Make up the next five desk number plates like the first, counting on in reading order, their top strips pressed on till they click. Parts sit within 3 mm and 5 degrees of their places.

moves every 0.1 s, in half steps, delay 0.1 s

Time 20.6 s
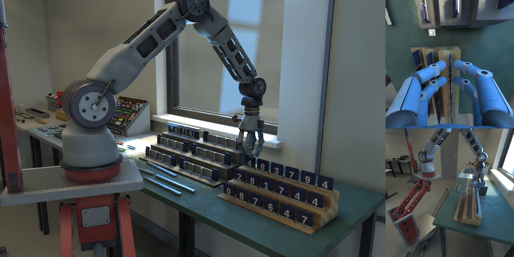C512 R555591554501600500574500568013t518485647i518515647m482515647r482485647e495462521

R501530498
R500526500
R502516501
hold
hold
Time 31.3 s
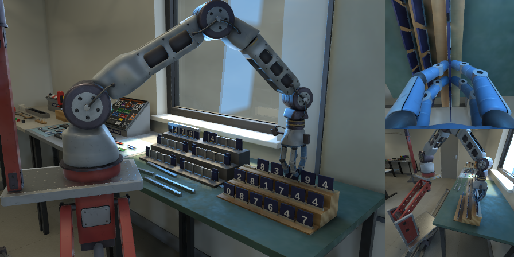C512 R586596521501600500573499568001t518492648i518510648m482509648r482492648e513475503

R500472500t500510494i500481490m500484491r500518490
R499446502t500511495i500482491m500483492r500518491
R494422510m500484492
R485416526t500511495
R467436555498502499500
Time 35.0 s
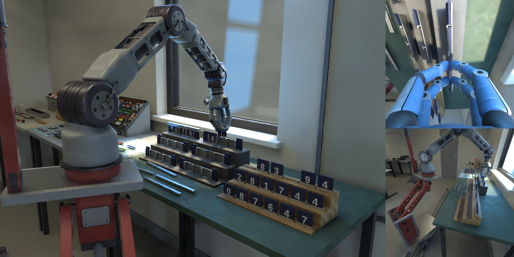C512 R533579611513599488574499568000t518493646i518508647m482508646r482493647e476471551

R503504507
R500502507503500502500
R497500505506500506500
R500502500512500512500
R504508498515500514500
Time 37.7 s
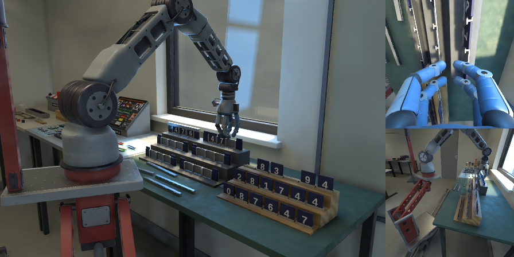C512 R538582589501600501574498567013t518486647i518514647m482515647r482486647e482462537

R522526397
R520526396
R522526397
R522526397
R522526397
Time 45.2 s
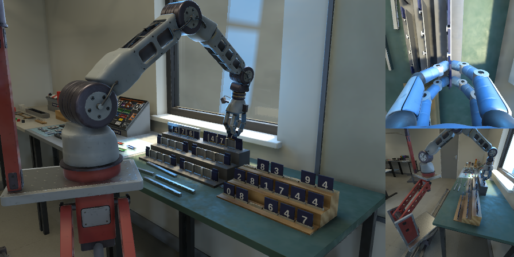C512 R544581600492599510572499569000t518493646i518508646m482508646r482493646e489470539

R492520505488500488500
R495524504492500493500
R496522502
R500516500
hold
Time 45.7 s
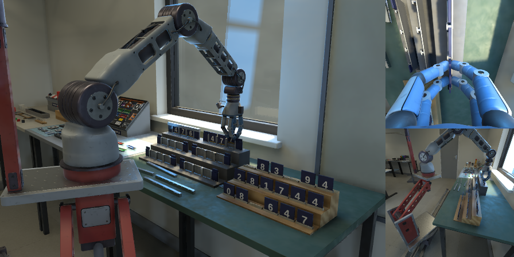C512 R543585600500600501572499569000t518493646i518508646m482508646r482493646e487472543

hold
R500502500t500505498i500492497m500492497r500508497
R500500500t500499500i500499500m500499500r500501500
Ri500501500m500501500r500499500
hold
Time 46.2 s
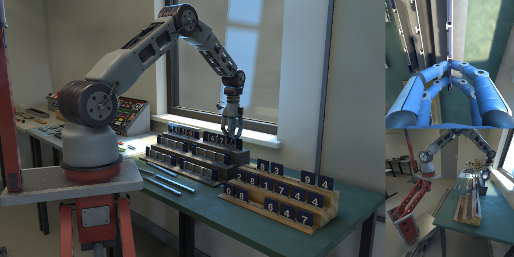C512 R543586600500600501572499569001t518492646i518509647m482509647r482492647e487472543

R500496500t500500499i500501499m500501499r500500499
R500490500t500499500r500499500
R501476494t500495500i500504500m500504500r500496500
R508466484t500496500i500504500r500496500
R521468454r500496500
R532482423t500498500r500497500
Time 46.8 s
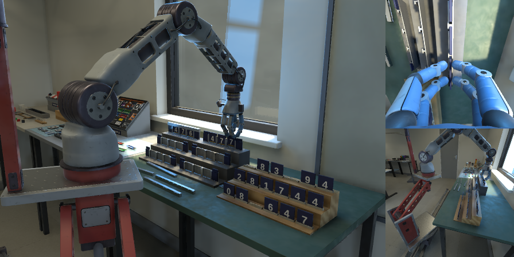C512 R544581598500600502572499570010t518487646i518513646m482513646r482488646e486468539

R541494401m500501500
R543504397i500500501
R544510396
R545512397
R545512397498502499500t500500501
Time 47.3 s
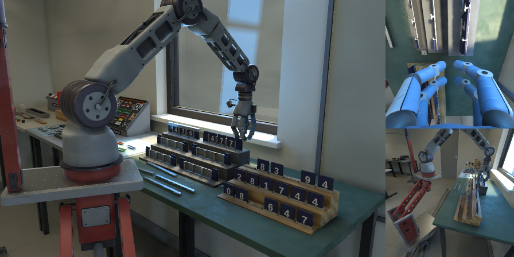C512 R554581573500600502572499570012t518486646i518514647m482514646r482486647e492463526

R544514398
R543514397
R544512396
R544512396
R544512398
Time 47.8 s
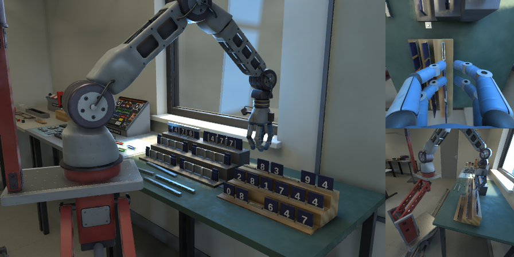C512 R564584549500600501572499569012t518486647i518514647m482514646r482486647e497462516

R544514398497502501500
R544516398
R543522397
R543528400
R541536404
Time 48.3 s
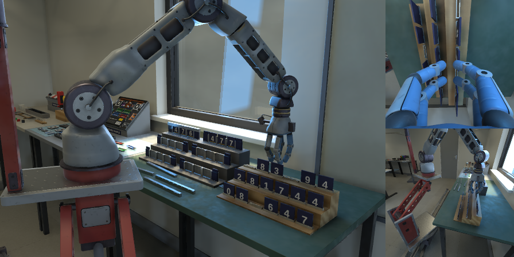C512 R575588523500600501573500568012t518486647i518514647m482514646r482486647e505465503

R539546407
R534556420
R527566439
R515562467
R505548487
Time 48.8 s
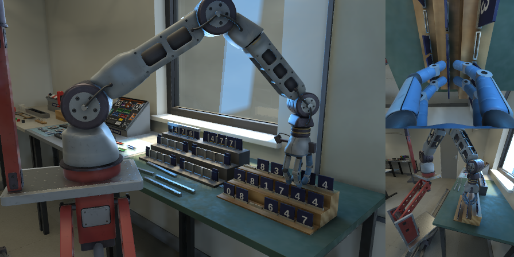C512 R584600501500600501573500568012t518486647i518514647m482514646r482486647e514474492

R500526500
hold
Ri500502500m500503501
Ri500503500
Ri500504501m500504502
hold
Ri500505502m500505502
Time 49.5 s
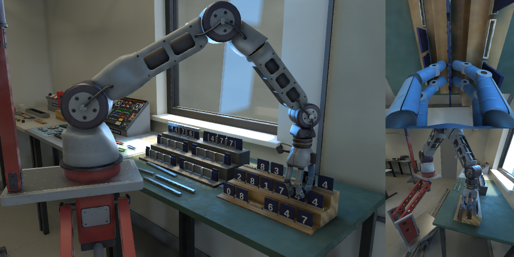C512 R585606500501600501573499568010t518486647i518512646m482512646r482486647e517478492

Rm500505502
Ri500505502m500506502
Ri500506501
Rt500503500i500501501m500501501r500502500
R499506502499502502500t500506499i500496500m500496500r500505500
R499508502
Rt500505500i500496500m500496500r500505500
Rt500504500i500496500m500495500r500505500
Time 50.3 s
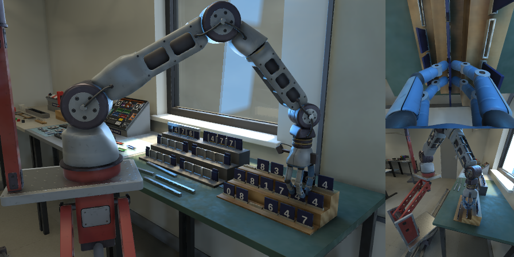C512 R585606500501600501573499568002t518491647i518509646m482509646r482490647e517478492

Rt500499500i500501500m500501500r500505500
Rt500503498i500497498m500497498r500504498
R499502502t500508496i500491496m500491495r500509495
R499496502t500512495i500485494m500485493r500515492
R499472502t500512495i500485493m500484493r500516492
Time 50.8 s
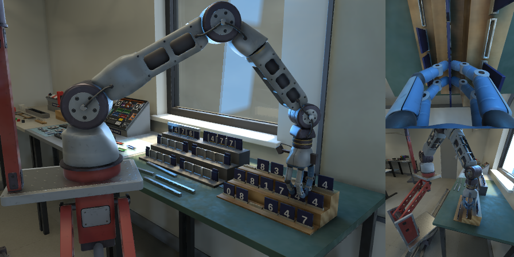C512 R585606500500600500573500568000t518493646i518508646m482508646r482493646e517478492

R498442503t500511495i500485493
R489420514
R474418531
R453440558498500499500
R437472581
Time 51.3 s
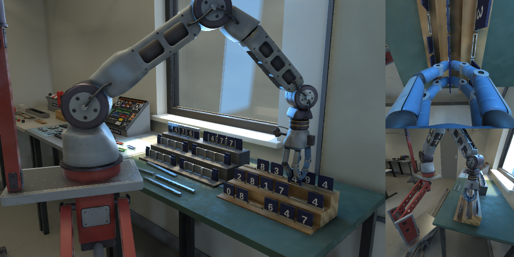C512 R581591504500600500573500568000t518493646i518508646m482507646r482493646e511469493

R427492594497500498500
R428496592
R428496592498500499500
R428496592498500499500
R427496594498500499500
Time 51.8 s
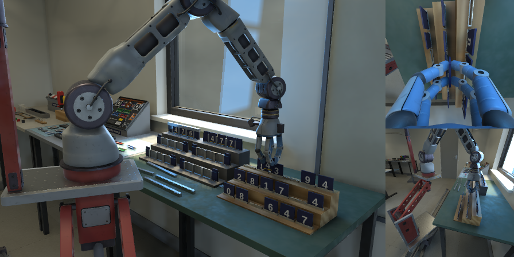C512 R564588527502600498574500568000t518493646i518508646m482507646r482493646e500460505

R427496594498500499500
R427498594498500499500
R428496592
R428496592499500497500
R428496592
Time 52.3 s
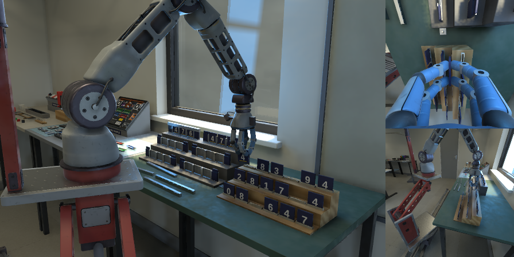C512 R546587551504600496573500568000t518493646i518508646m482507646r482493646e489456519

R426498593498500499500
R428496592498500499500
R427496594498500499500
R428496592498500499500
R428498592498500499500
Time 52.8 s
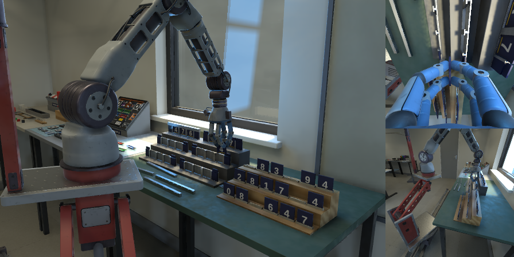C512 R525586578506600494574500568000t518493646i518508646m482507646r482493646e476456534

R428498592498500499500
R428498592498500499500
R427496594499500497500
R428496592498500499500
R427496594498500499500
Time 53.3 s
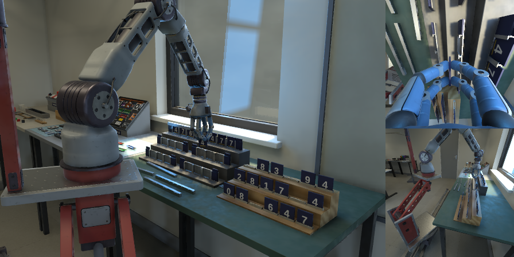C512 R509586599508599492574500568000t518493646i518508646m482507646r482493646e468459544

R430496593498500499500
R427496594499500497500
R428496592498500499500
R428498592498500499500
R428498592498500499500
